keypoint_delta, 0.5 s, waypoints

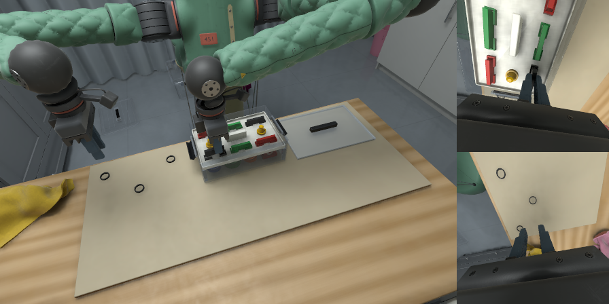R -336 405 392, 0 100 0, 28 0 -96, 24. L -66 485 454, 0 100 0, 28 0 -96, 7. Camera 587, -6 74 67, 100 8 0

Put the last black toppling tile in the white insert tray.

R500500500 L501511501498500506501500493
